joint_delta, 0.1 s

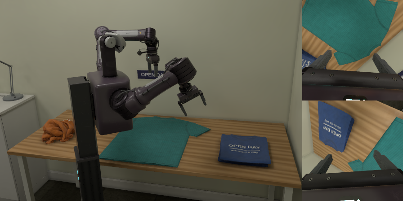R joints 128 28 -108 114 -71 6 94, 496 -63 321, 42 5 -91, -90 14 -41, 110. L joints -4 143 15 104 -81 53 117, 409 370 434, 0 0 -100, 0 100 0, 110. Torso joints 721. Base. Camera -227 -1483 938, 30 89 -33, 94 -33 -5

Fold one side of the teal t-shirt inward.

R489498495492500478644500 L500502500498499502498500 T499 B500500500
